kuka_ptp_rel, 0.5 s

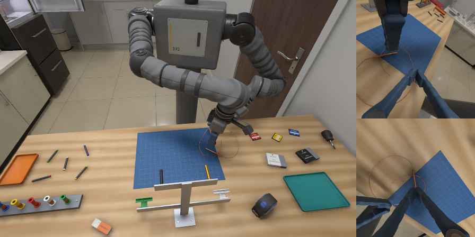R joints 83 -16 -90 62 -136 117 -36, 474 181 911, -3 -11 -99, 96 -27 0, 0. L joints -13 43 1 141 -138 86 -30, 366 174 902, 35 -64 -68, -72 -65 24, 0. Camera 933 140 1462, -71 -15 -69, -22 98 1

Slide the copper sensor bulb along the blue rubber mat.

R: PTP_REL {A1 -10.53, A2 15.25, A3 8.63, A4 23.05, A5 -5.35, A6 -15.70, A7 11.67}
R: GRIP(19.0)
L: PTP_REL {A1 1.17, A2 0.81, A3 0.76, A4 0.50, A5 0.99, A6 1.03, A7 0.80}
